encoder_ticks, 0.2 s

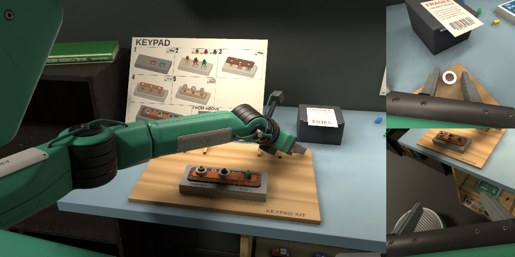R joints 0 61 40 143 -77 89 3, 374 -320 184, 49 54 -68, 72 -69 -4, 110. L joints 83 -11 -92 33 -101 29 9, 865 -203 28, 62 -53 -58, -65 -76 -1, 40. Torso joints 530. Camera 0 -205 523, 84 28 -46, 30 -95 -3
2046,2746,2500,3677,1172,3058,2080,110,2991,1920,1006,2424,898,2382,2145,40,530

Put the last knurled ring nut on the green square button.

2046,2746,2500,3677,1172,3058,2080,110,2990,1920,1006,2423,898,2381,2145,40,530
